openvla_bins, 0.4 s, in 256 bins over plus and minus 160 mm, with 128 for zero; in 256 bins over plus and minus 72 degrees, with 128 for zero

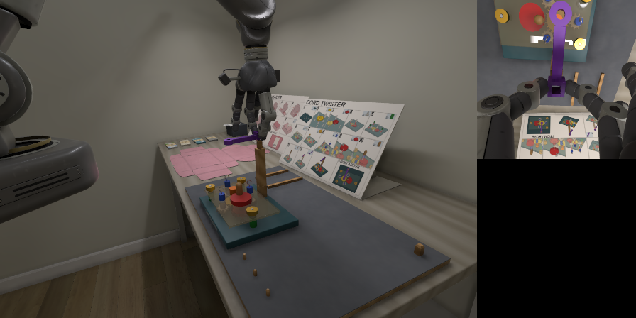R 54 -79 662, 6 94 33, -39 -28 88, 18, tips 0 -22 175, 30 95 176, 0 19 178, -30 99 175. Base. Camera 374, -8 -95 -32

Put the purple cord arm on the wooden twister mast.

129 136 132 128 128 128 5 128 128 128 128 128 128 128 128 128 128 128 128 128 128 128
